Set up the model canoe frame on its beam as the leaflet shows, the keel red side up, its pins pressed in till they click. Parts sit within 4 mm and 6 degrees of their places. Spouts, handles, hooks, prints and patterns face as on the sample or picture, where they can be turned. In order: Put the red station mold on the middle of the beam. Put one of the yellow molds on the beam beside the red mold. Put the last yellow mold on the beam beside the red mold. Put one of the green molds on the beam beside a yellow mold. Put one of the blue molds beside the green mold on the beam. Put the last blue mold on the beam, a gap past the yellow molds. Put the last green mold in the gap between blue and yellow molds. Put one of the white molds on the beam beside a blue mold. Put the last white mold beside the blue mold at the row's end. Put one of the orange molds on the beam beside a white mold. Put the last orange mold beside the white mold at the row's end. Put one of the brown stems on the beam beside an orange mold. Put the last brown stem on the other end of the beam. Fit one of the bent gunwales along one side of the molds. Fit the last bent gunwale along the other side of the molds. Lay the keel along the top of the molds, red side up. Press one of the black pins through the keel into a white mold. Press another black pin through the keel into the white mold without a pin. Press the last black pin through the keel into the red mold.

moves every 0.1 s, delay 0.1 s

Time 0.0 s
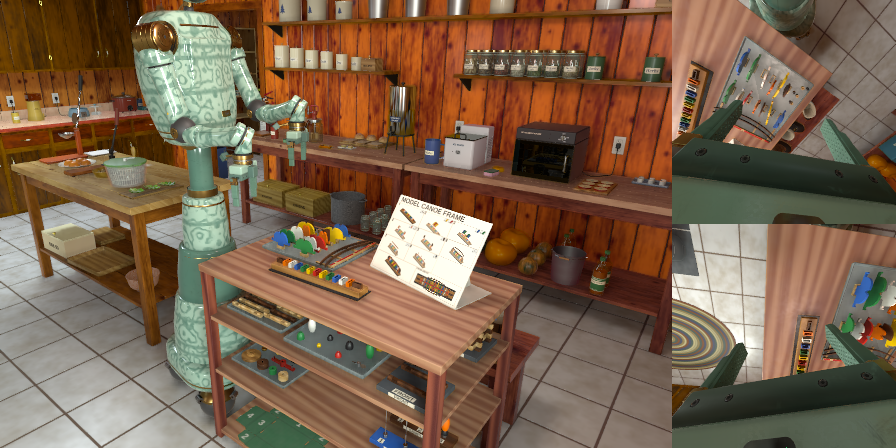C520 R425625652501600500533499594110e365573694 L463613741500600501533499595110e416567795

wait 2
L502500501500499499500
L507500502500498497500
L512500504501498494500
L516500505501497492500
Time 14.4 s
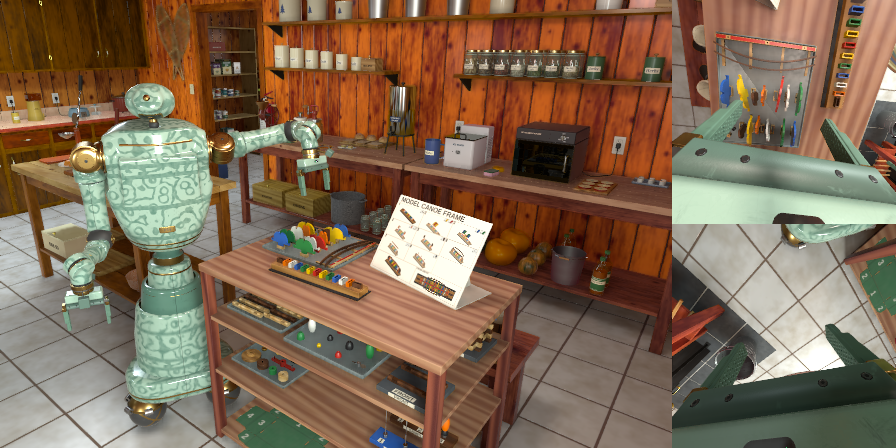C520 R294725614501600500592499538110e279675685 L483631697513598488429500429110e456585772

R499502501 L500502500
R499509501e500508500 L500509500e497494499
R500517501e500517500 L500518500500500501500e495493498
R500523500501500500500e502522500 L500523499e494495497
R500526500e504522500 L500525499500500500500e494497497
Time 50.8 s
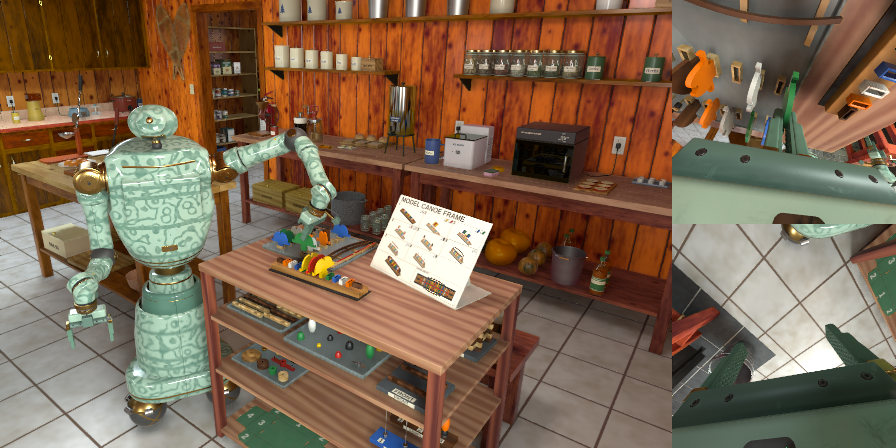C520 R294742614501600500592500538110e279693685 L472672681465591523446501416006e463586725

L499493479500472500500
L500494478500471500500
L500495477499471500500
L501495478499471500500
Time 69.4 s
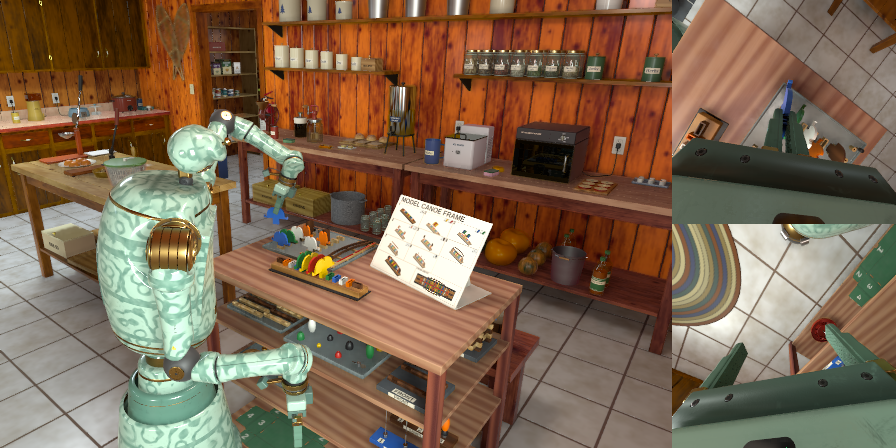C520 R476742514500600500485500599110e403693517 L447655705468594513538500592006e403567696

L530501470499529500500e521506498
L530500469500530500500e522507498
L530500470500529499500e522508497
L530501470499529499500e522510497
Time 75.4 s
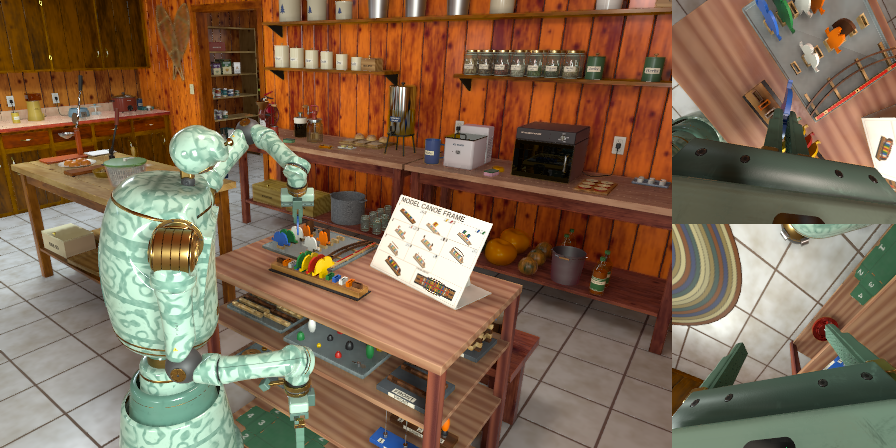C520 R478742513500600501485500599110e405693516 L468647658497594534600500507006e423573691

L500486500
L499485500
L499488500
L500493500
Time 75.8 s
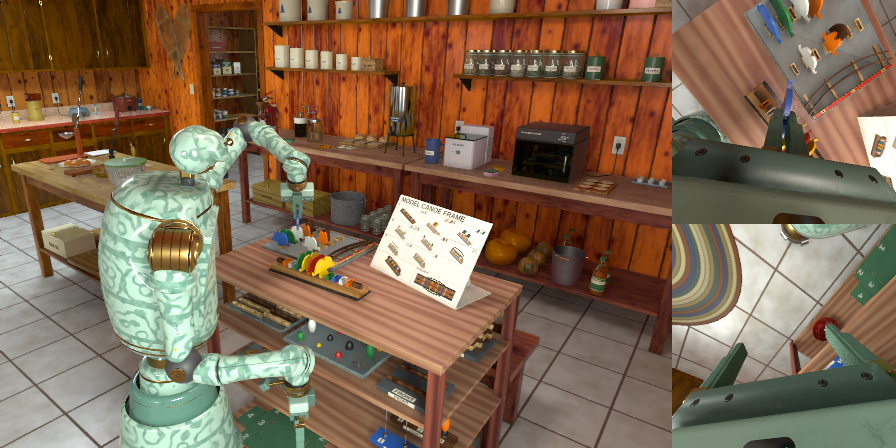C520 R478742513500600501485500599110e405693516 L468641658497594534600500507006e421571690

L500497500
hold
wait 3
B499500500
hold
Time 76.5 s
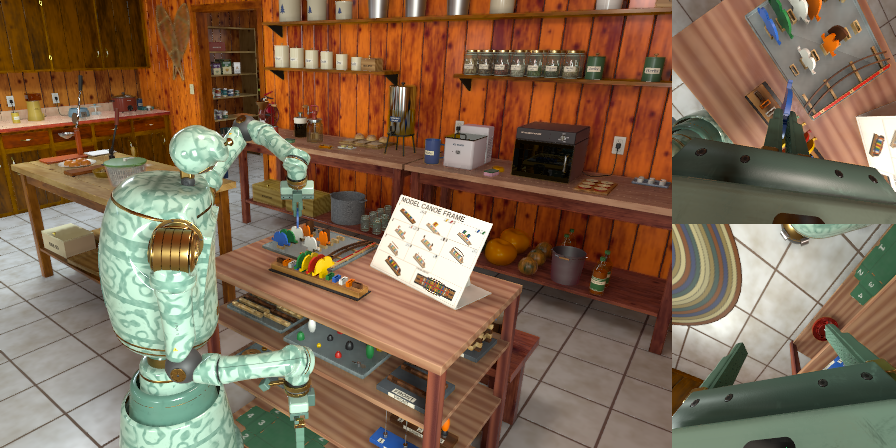C520 R478742513500600501485500599110e405693516 L469640658497594534600500507006e421570690

hold
hold
hold
L499507496500503500500
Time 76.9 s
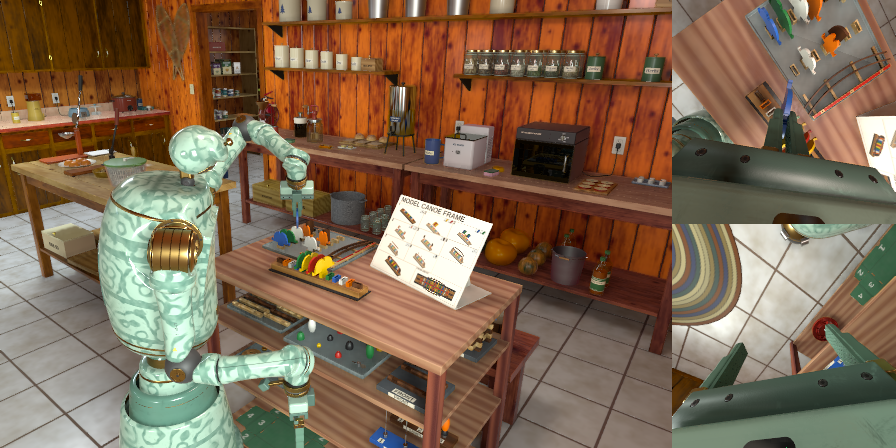C520 R477743513500600501485500599110e405693516 L468640658497594534600500507006e421570690

L499514492500506500500
L500517492500511500500
L500517493500515500500
L500516494499517500500
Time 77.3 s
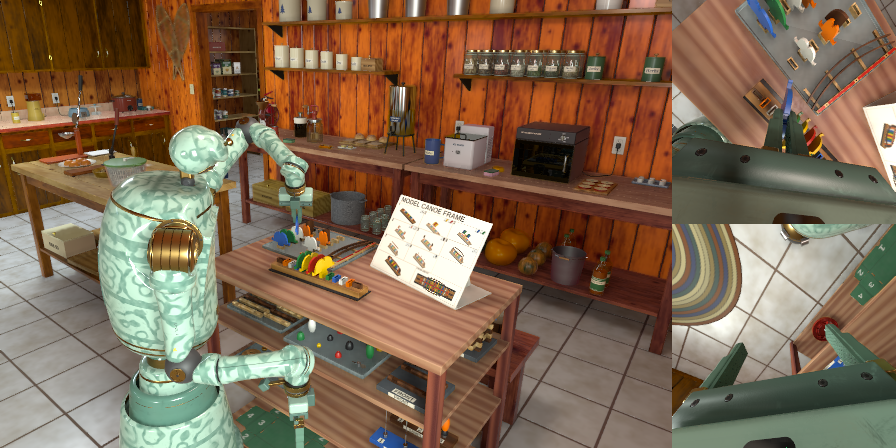C520 R477742513500600501485500599110e405693516 L468647655502594535600501491006e424572690

L501516494499518499500
L501516494500518499500
L500516494500518500500
L500515494500518500500
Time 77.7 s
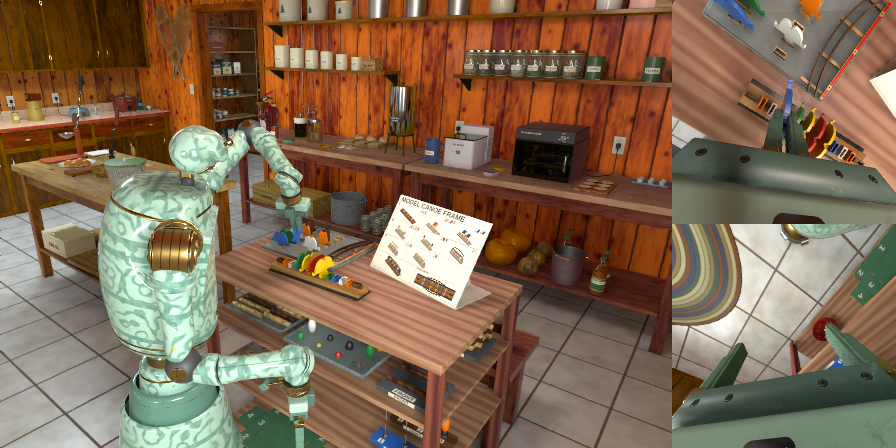C520 R477742513500600501485500599110e405693516 L469655653512594532594500465006e425575691

L500516494499518500500e503511505
L500518493499517500500
L500518492500515500500
L500516493500509500500
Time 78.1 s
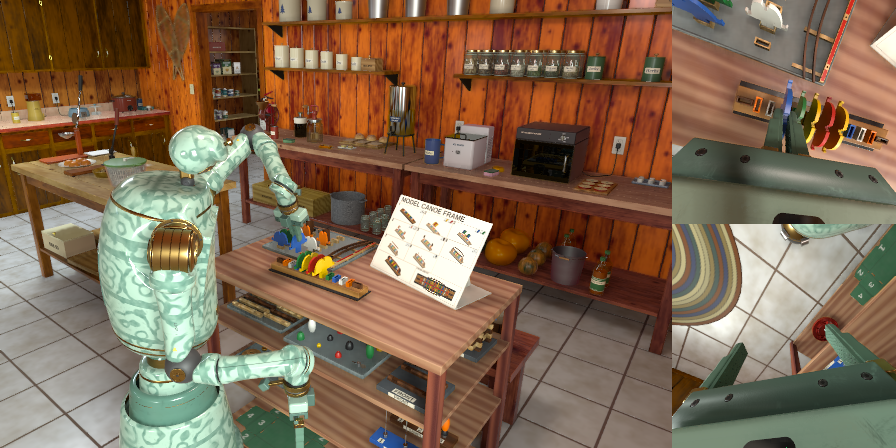C520 R477742513500600500485500599110e405693516 L469663650519594528582500442006e428579692

L499514495
L500509498
L500505499
L500503500
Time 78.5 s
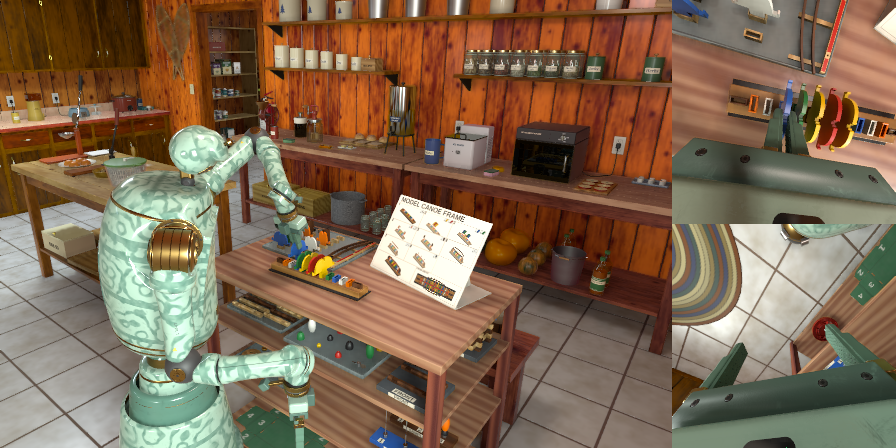C520 R477742513500600501485500599110e405693516 L469667648520594527580500440006e431581691

L499502500
hold
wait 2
L500500500
L500503500
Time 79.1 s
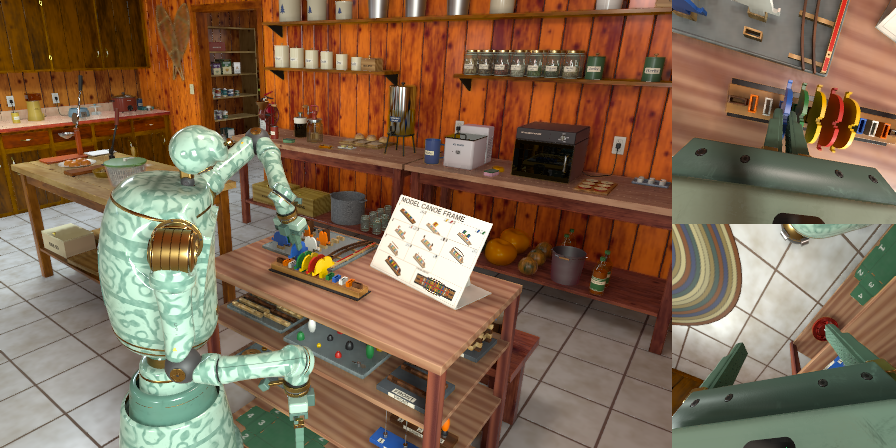C520 R477742513500600501485500599110e405693516 L469668648520594527580500440006e431581691

L500505500
L500505500500500499500
L500504500
L499505500
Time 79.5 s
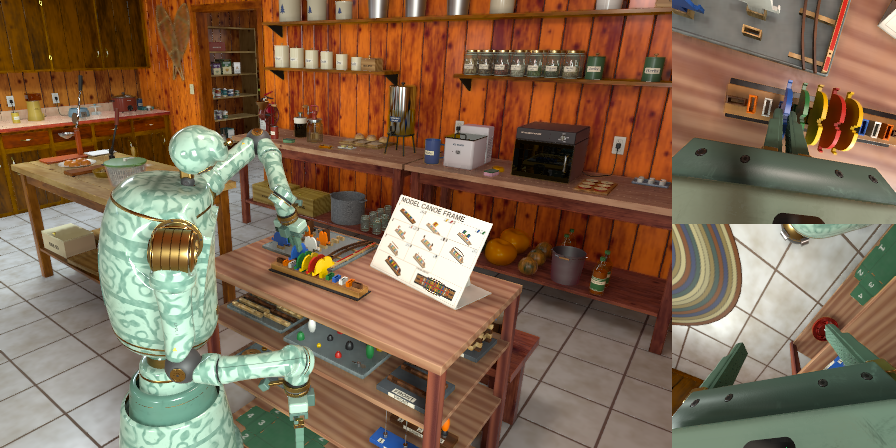C520 R477742513500600501485500599110e405693516 L469670648521594527580500440006e432582691

L499505500
L500505500
L500505500
L500505500
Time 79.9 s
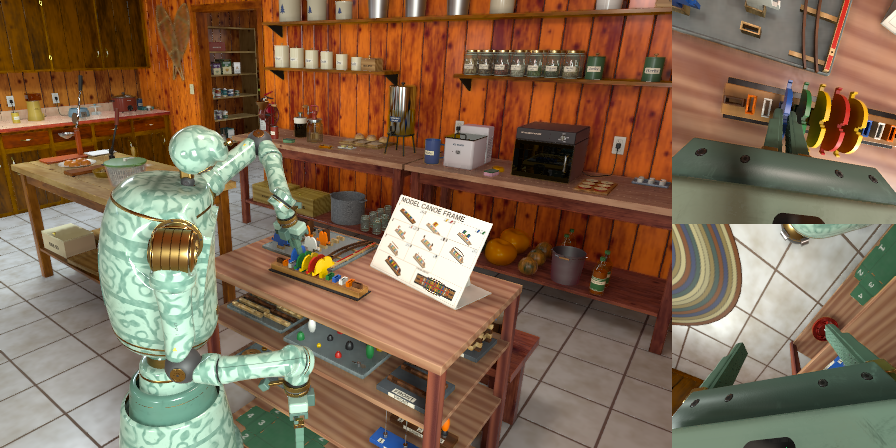C520 R477742513500600501485500599110e405693516 L469672649521594527580500440006e433583690

L500504500
L500504500
L499505500
L499504500
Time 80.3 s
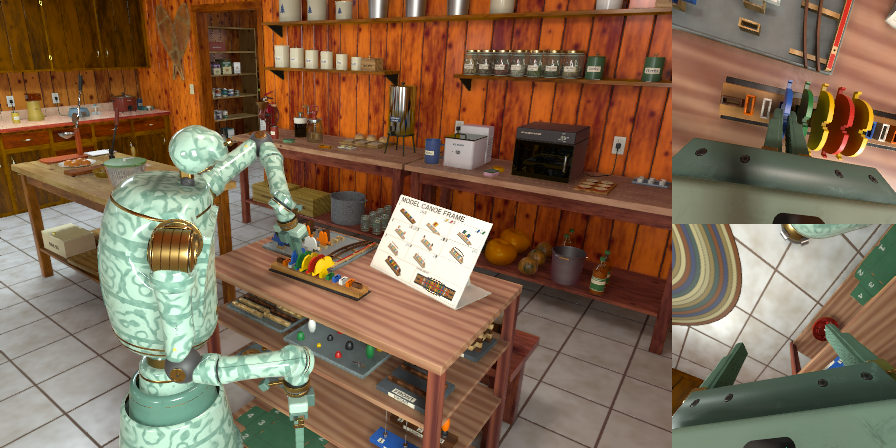C520 R477742513500600501485500599110e405693516 L469675648521594527580500440006e434585690

L500503500500500500510
hold
hold
hold
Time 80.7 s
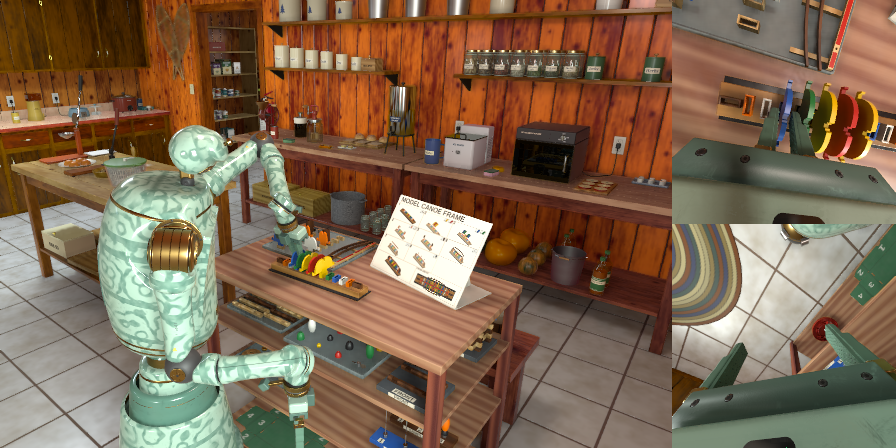C520 R477742513500600501485500599110e405693516 L469676649521594527580500440016e435585690

hold
hold
hold
hold
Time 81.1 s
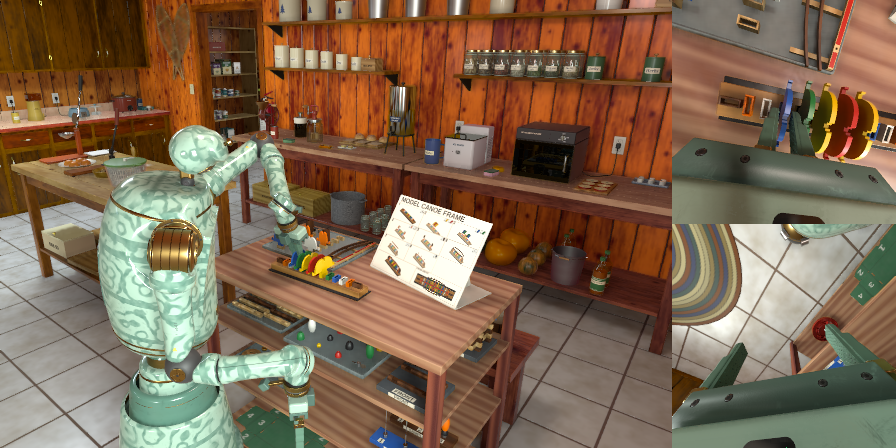C520 R477742513500600501485500599110e405693516 L469676649521594527580500440016e435585690

L499488499
L499476500
L498462503
L497454508e470481509
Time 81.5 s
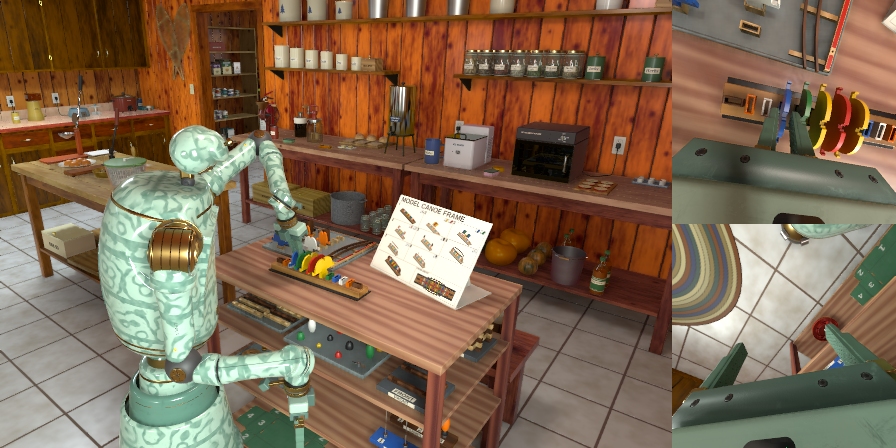C520 R477743513500600501485500599110e405693516 L469669649521594527580500440016e429580691

L493455520e459486516
L489461532e451495522
L485471541e447506525
L483481547e446517525
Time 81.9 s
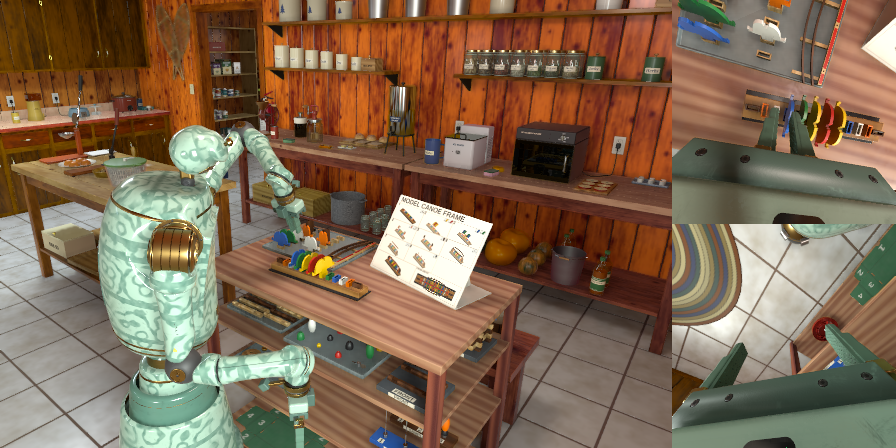C520 R477743513500600501485499599110e405693516 L467652657521594527580499440016e415576698

L483488546e450525523
L484491541
L488493531
L493496521
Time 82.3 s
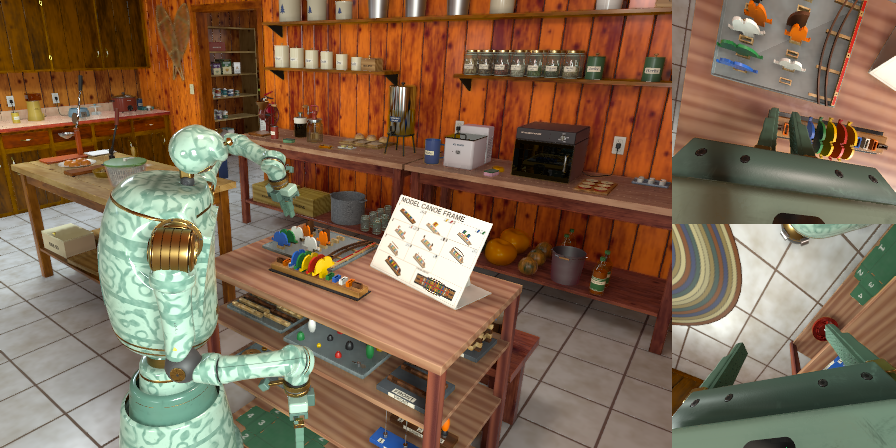C520 R477742513500600501485500599110e405693516 L459645678521594526580499440016e390589709

L496498511
hold
hold
L500500500
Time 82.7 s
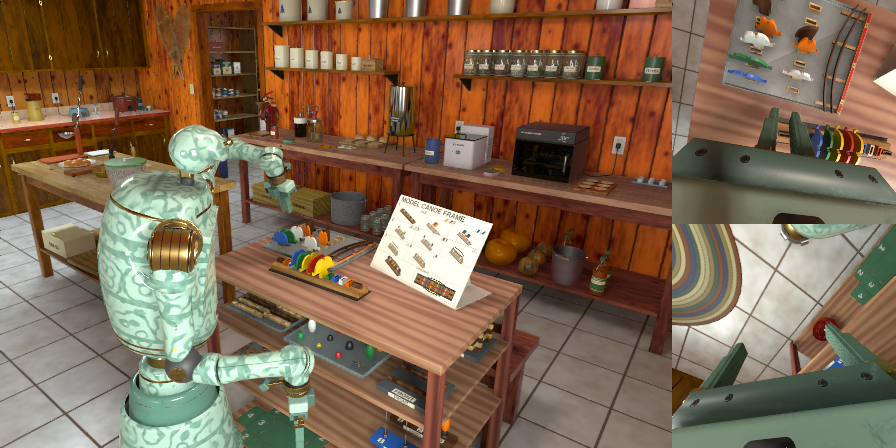C520 R477742513500600501485500599110e405693516 L458644681521594527580499440016e388591709

hold
L500500501500501500500
L499499502500502501500
L498499505501503502500
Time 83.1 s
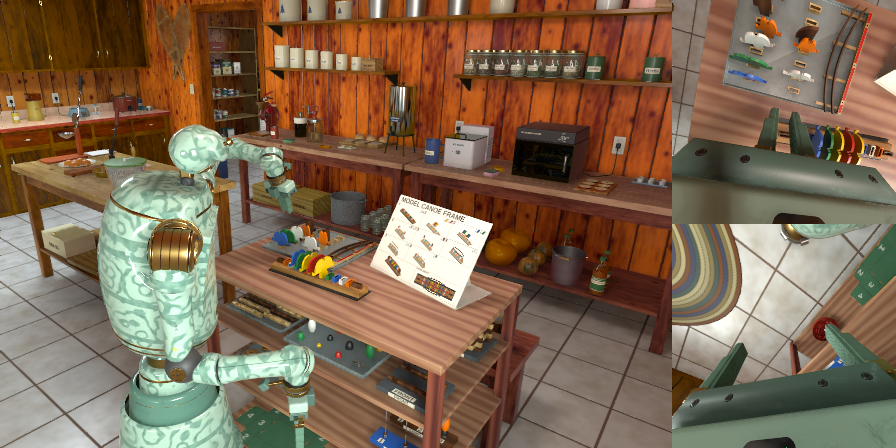C520 R477742513500600501485500599110e405693516 L458645682521594527580500440016e388591709

L497500508501505503500e494500500
L496500510501507503500e493499498
L495499512502509504500e489500500
L495499514502511505500e490502500
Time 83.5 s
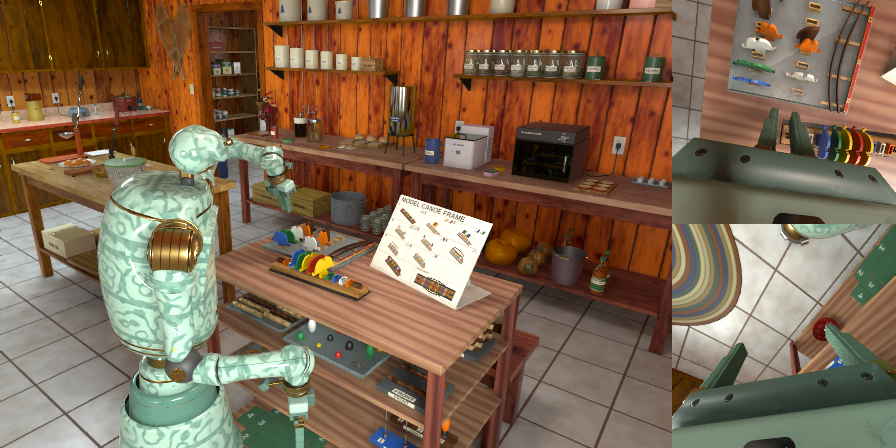C520 R477742513500600501485499599110e405693516 L457645685519594527575504434016e385592709

L494501515501512506500e489502500
L493502516500514506500e486503500
L492502517500515506500e485505500
L491504517500517506500e486507500
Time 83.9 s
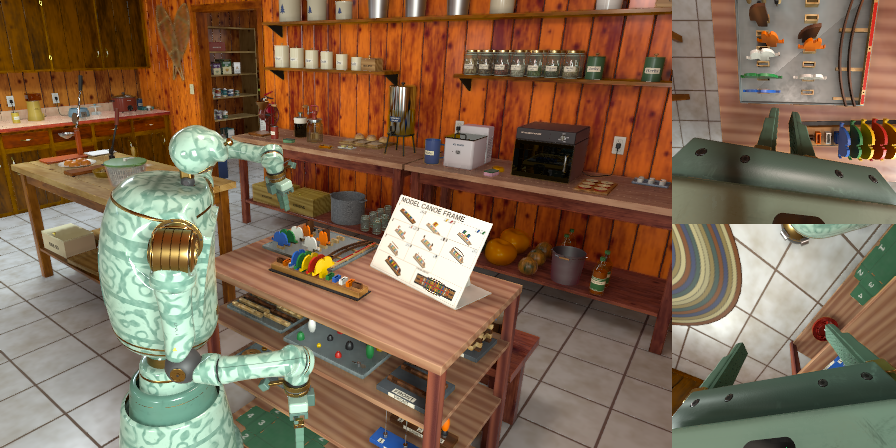C520 R477742513500600501485500599110e405693516 L454645692516596525561510421016e380593709

L491506517499518506500e486508500
L491507516498520506500e486509500
L491508515498521505500e487512500
L492509513497522505500e489513501
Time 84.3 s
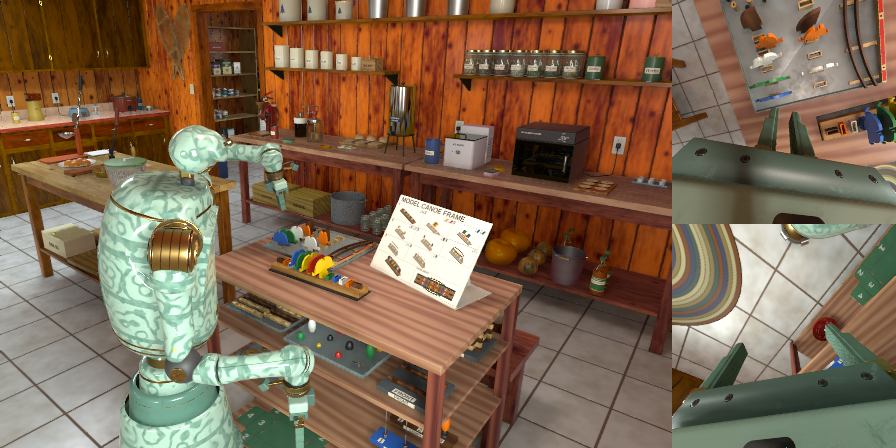C520 R477742513500600501485499599110e405693516 L450648700513598518532513406016e372598709

L493511511497523504500e491515501
L494512510497523503500e491516501
L495512508496523502500e493514500
L496512506496523502500e495514501
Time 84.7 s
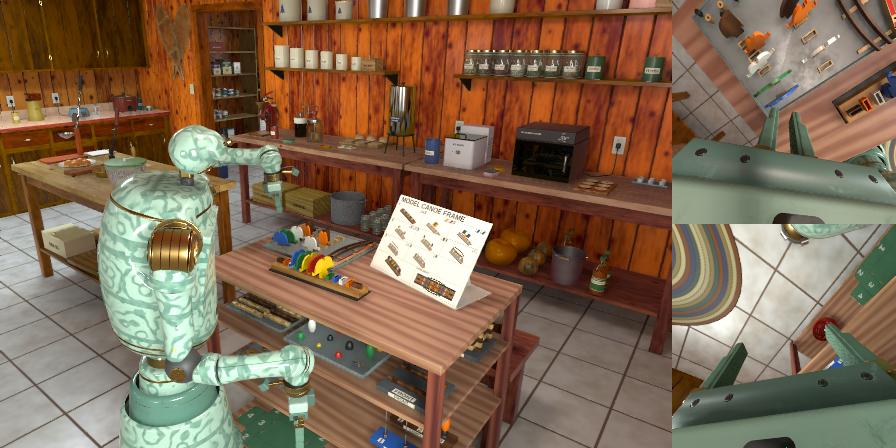C520 R477742513500600501485499599110e405693516 L447653705513599508498508400016e368604710

L497512504497523501500e497515501
L499512503497522500500e499513501
L500512502497520500500e500513501
L500510501497518499500e499509500
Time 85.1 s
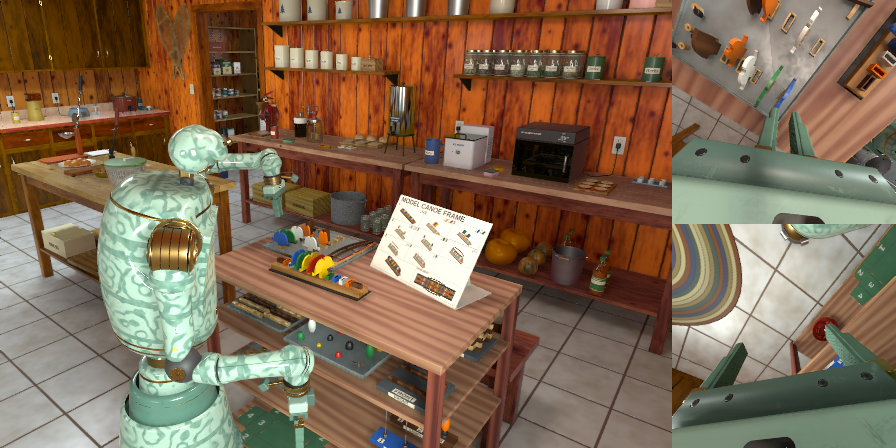C520 R477742513500600501485500599110e405693516 L446658707513599499469503405016e367609710

L500509500498517499500e500510501
L500507500498515499500e501507500
L501505500498512499500e501506501
L501505499499509499500e500505500
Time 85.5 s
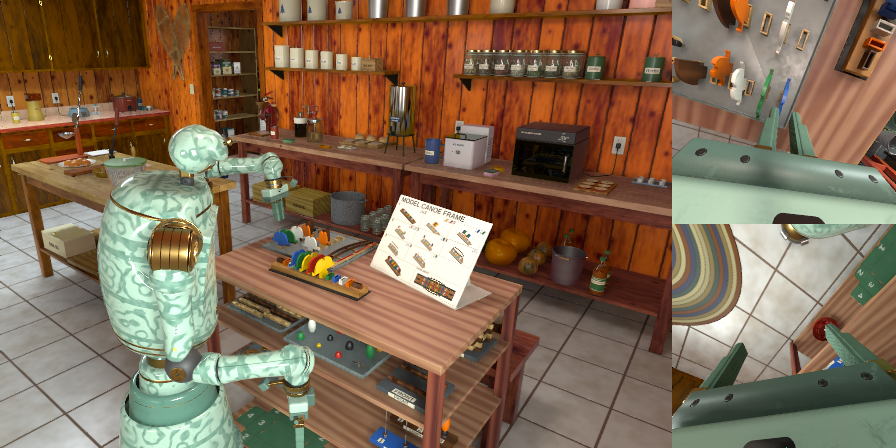C520 R477742513501600501485500599110e405693516 L447662707513599492445501416016e367613710

L501502499500506499500e500504501
L499502500500503500500
L500500500
hold
